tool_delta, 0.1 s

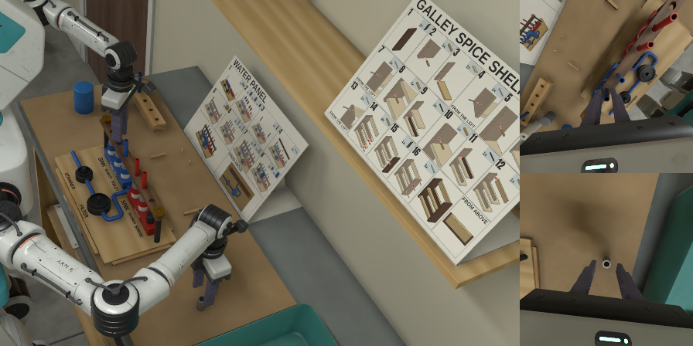R 73 1371 979, 0 100 0, 50 0 -87, 48. L -189 1275 1405, 0 100 0, -27 0 -96, 22. Base. Camera 1452, 11 69 71, 99 -15 0

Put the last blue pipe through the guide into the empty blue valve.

R500500500 L498493474500501498516 B500500500
